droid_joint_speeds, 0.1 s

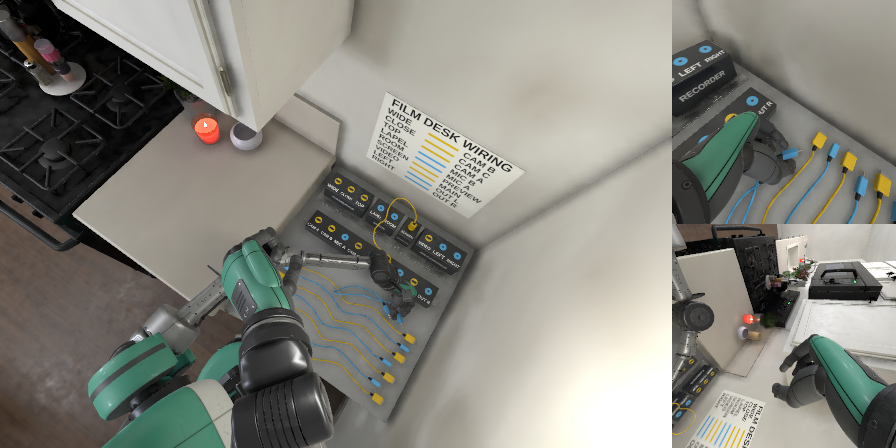R joints 152 -3 -50 44 102 -87 -53, 407 133 583, 70 24 -67, -32 95 1, 10, tips 15 29 125, 15 65 125, 6 44 74, -10 40 66, -21 39 60. L joints 106 13 -100 56 121 -53 29, 633 -76 25, -44 -47 -76, -89 34 30, 10, tips 15 -29 124, 15 -64 126, 6 -44 74, -10 -40 66, -21 -39 59. Torso joints 170. Base. Camera 355 17 1028, 29 22 -93, 77 -63 8

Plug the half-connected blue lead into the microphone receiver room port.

[-0.01, 0.01, 0.00, 0.00, 0.00, 0.00, -0.01, 0.90, 0.000, 0.000, 0.000, 0.000, 0.000, 0.000, 0.000, 0.000, 0.000, 0.000, 0.000, 0.000, 0.000, 0.000, 0.000, -0.03, -0.05, 0.00, -0.05, -0.01, 0.01, -0.01, 0.90, 0.000, 0.000, 0.000, 0.000, 0.000, 0.000, 0.000, 0.000, 0.000, 0.000, 0.000, 0.000, 0.000, 0.000, 0.000, 0.000, 0.000, 0.000, 0.00]
